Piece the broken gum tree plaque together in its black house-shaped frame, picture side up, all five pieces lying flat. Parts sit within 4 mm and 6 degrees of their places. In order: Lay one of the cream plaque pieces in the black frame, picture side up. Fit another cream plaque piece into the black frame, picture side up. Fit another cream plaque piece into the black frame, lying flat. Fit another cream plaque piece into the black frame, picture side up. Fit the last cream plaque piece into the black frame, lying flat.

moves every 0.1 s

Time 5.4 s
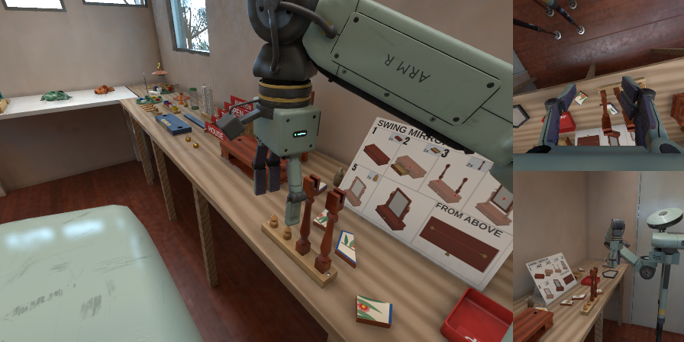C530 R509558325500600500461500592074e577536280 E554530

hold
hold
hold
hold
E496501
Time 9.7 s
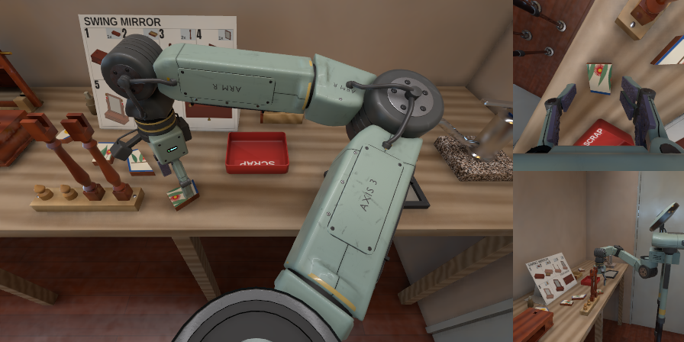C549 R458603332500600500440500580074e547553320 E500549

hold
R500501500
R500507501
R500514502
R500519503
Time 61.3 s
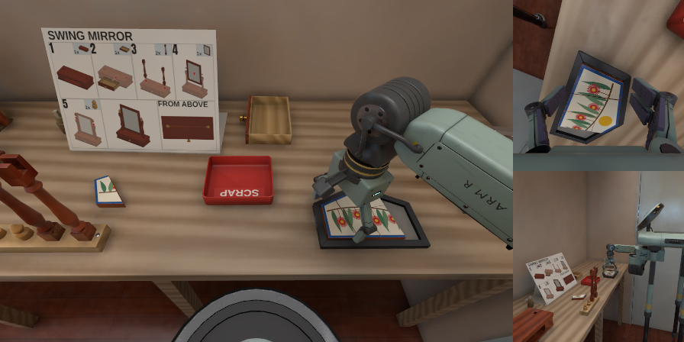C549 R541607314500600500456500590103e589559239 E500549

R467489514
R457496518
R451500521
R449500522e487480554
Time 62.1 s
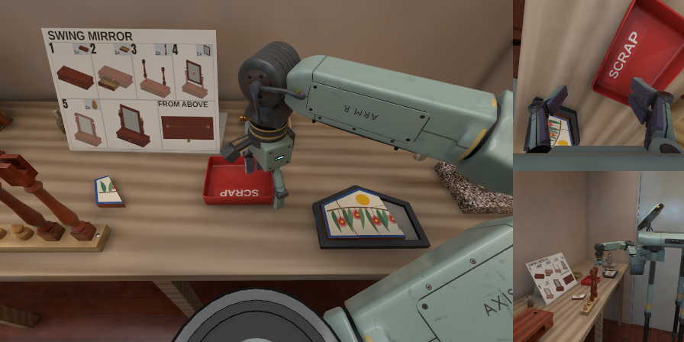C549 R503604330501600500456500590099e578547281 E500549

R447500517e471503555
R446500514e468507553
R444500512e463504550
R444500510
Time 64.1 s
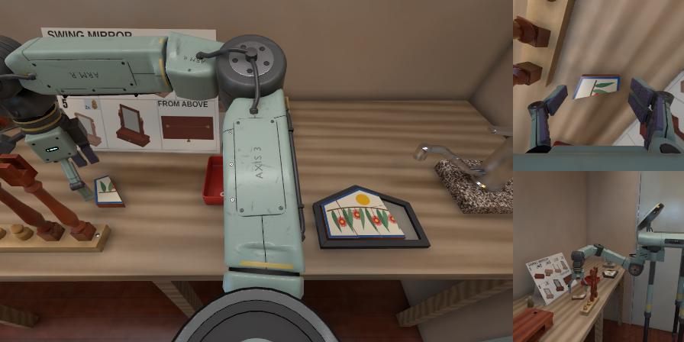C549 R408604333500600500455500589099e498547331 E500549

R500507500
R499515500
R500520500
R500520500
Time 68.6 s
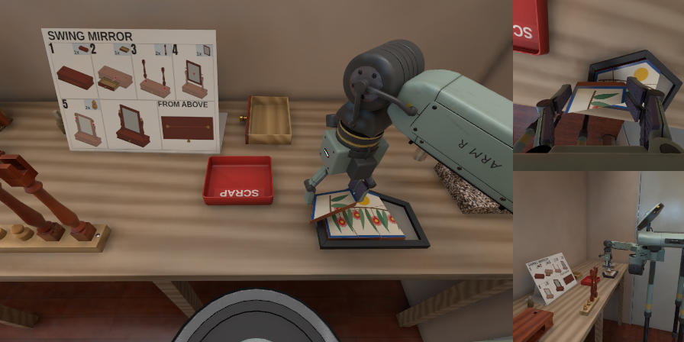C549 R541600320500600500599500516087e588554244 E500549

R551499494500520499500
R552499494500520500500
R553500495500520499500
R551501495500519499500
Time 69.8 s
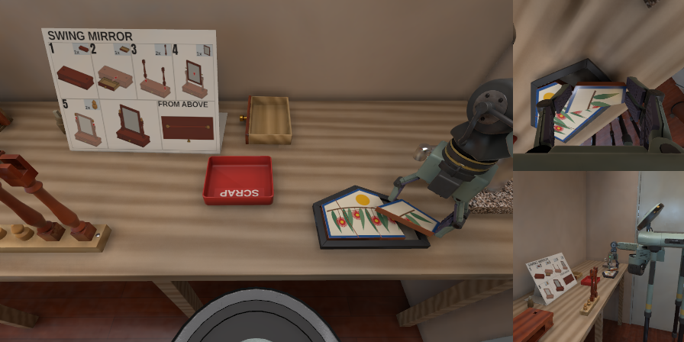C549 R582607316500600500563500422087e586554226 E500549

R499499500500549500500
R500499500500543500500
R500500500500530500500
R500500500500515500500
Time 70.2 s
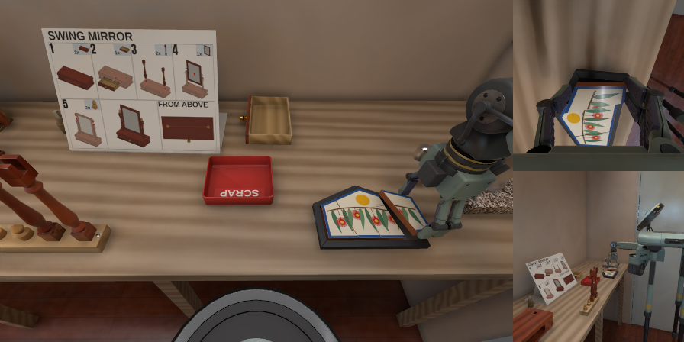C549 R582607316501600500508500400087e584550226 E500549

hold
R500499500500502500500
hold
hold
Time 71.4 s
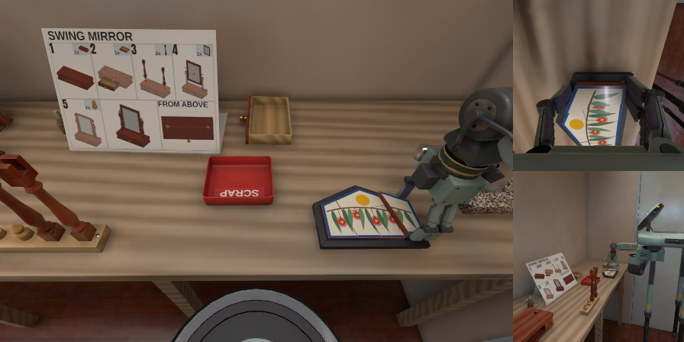C549 R581611316500600499502499400087e585551226 E500549

R497502499
R499502500
R500504500
R500504500
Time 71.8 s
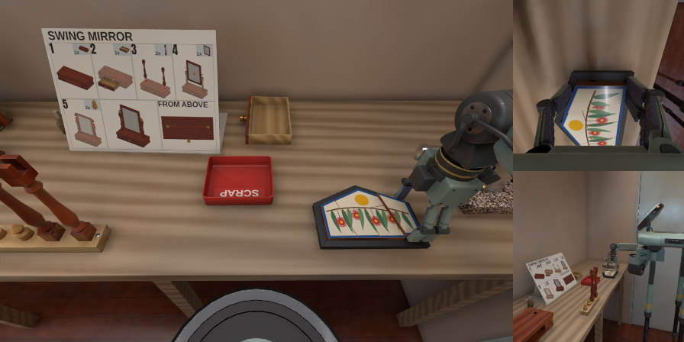C549 R581612316500600500502500400087e585551226 E500549

R501504500
R501504500
R501502500
hold
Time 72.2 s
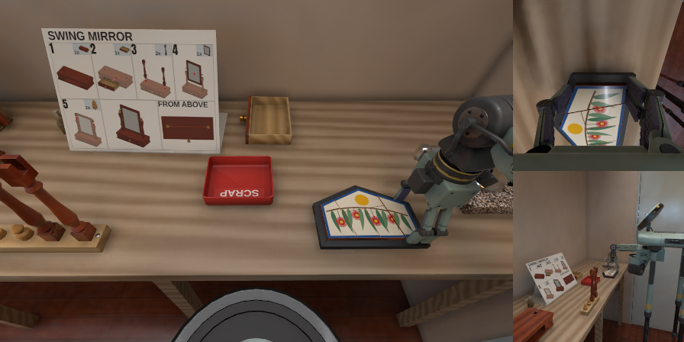C549 R581613316500600500502500400087e585552226 E500549

hold
R500500500500500500510
R500500500500500500508
hold
hold
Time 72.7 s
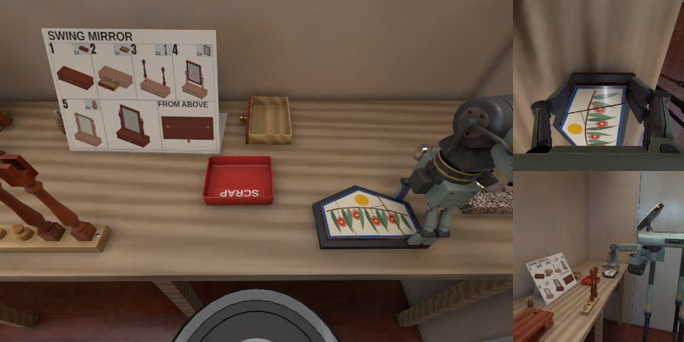C549 R581613316500600500502500400096e585552226 E500549

hold
hold
R500494499
R500488499
R499482496
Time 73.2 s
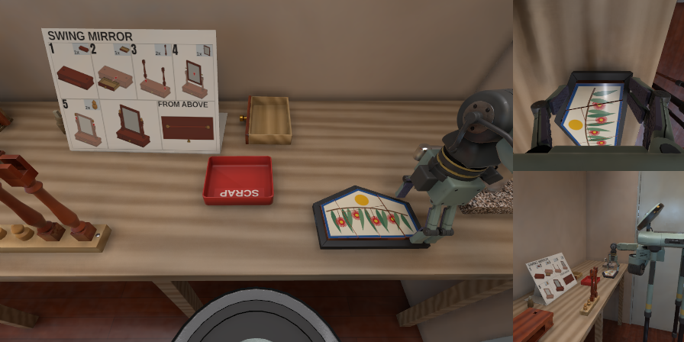C549 R581610316500600500502500400096e585551226 E500549

R497480493
R493474486
R488469481500500500513
R481465478e492497481
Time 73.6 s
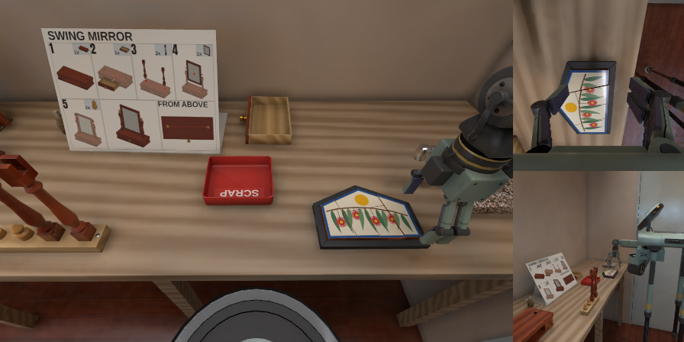C549 R577599309500600500502500400096e581546220 E500549

R476466479500500500525e496505485
R475468483e496500490
R477471488e498497497
R483480493e500498501
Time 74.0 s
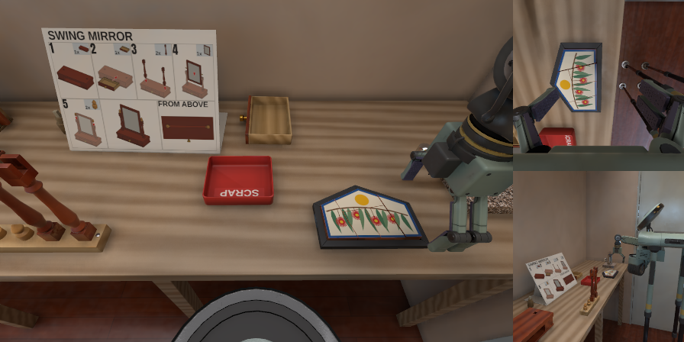C549 R568586303501600501502501400120e580546216 E500549

R489488496e500499501
R495495499
hold
R500500500
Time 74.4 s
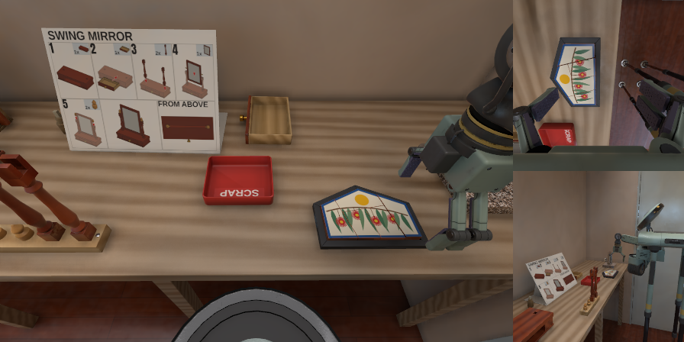C549 R566584302500600500502500400120e579545216 E500549

hold
hold
hold
hold
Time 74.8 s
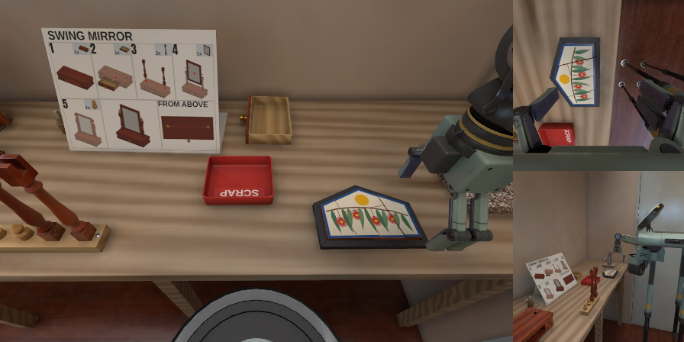C549 R566584302500600500502500400120e579545216 E500549

hold
hold
hold
hold
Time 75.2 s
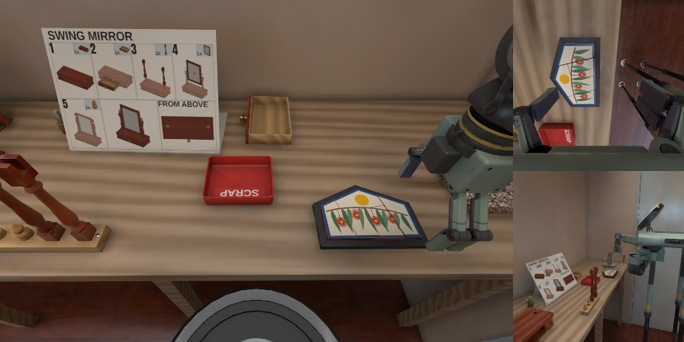C549 R566584302500600500502500400120e579545216 E500549

done
